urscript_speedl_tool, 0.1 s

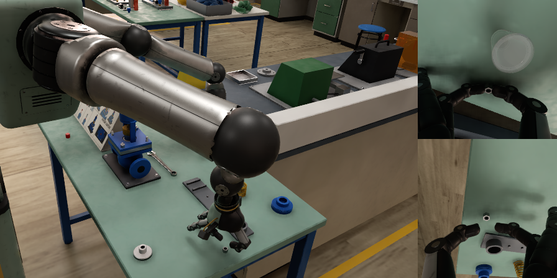R 100 750 751, 9 99 14, -80 -1 59, 23, tips 0 -21 129, 23 102 129, 0 20 131, -23 102 129. L 85 777 1281, 10 98 15, -88 2 47, 10, tips 0 17 128, 23 -102 130, 0 -11 130, -23 -99 132. Base. Camera 778, 4 50 86, 100 -7 0

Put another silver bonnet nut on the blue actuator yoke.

speedl(in_tool([0.000, 0.000, 0.000, 0.00, 0.00, 0.00]), a=5) # right
rq_move(208) # right
set_thumb([0.000, 0.000, 0.000]) # right
set_index([0.000, 0.000, 0.000]) # right
set_middle([0.000, 0.000, 0.000]) # right
set_ring([0.000, 0.000, 0.000]) # right
speedl(in_tool([-0.004, -0.002, -0.033, 0.00, 0.00, 0.00]), a=5) # left
rq_move(255) # left
set_thumb([0.000, 0.000, 0.000]) # left
set_index([0.000, 0.011, 0.010]) # left
set_middle([0.000, 0.000, 0.000]) # left
set_ring([0.000, 0.029, 0.026]) # left
set_base([0.000, 0.000, 0.00])
